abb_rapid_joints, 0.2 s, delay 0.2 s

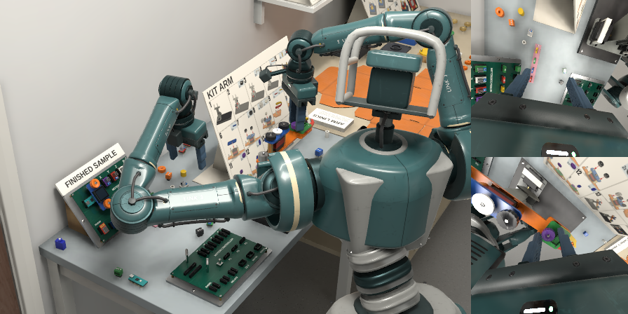R joints 155 -7 -123 89 -18 71 149, 334 79 1016, -1 1 -100, 100 3 -1, 33. L joints 136 92 -103 124 -70 107 -9, 308 368 972, 13 -13 -98, -73 -68 -1, 72. Torso joints 253. Base. Camera -1143 664 1935, 81 -23 -54, -27 -96 0
T_ROB_R: MoveAbsJ [154.8,-7.0,-123.1,89.3,-17.6,71.4,149.4], vmax, fine, tool0;
T_ROB_R: g_MoveTo 32.5;
T_ROB_L: MoveAbsJ [136.1,91.5,-103.1,124.2,-69.6,107.1,-8.8], vmax, fine, tool0;
T_ROB_L: g_MoveTo 72.3;
Set_torso [252.7];
Set_base [0.0,0.0,0.0];

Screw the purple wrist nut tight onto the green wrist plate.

T_ROB_R: MoveAbsJ [149.9,-4.3,-117.6,89.2,-24.9,73.8,129.6], vmax, fine, tool0;
Set_base [0.0,-0.1,0.0];
